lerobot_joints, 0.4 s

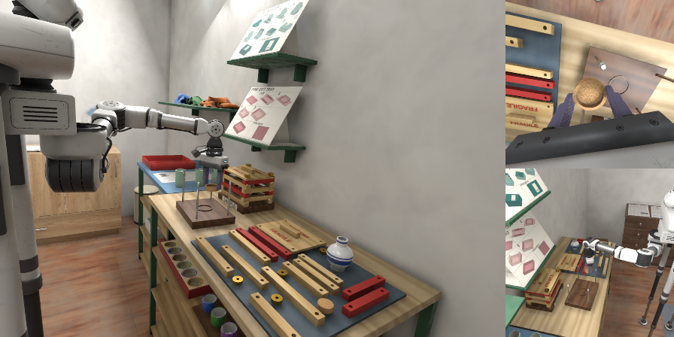R joints -75 108 91 102 72 85 131, 700 198 172, 0 -1 -100, -41 91 -1, 57. Torso joints 644. Base. Camera 216 -773 490, 56 80 -21, 83 -55 9
{"j1.pos": -75.3, "j2.pos": 107.8, "j3.pos": 91.2, "j4.pos": 101.5, "j5.pos": 72.4, "j6.pos": 85.3, "j7.pos": 130.8, "grip.pos": 51, "t1.pos": 644.2, "forward.pos": 0.0, "left.pos": 0.0, "turn_left.pos": 0.0}

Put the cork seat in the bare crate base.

{"j1.pos": -75.8, "j2.pos": 109.4, "j3.pos": 89.8, "j4.pos": 87.0, "j5.pos": 70.6, "j6.pos": 91.3, "j7.pos": 139.7, "grip.pos": 42, "t1.pos": 644.2, "forward.pos": -0.2, "left.pos": 0.0, "turn_left.pos": 0.0}
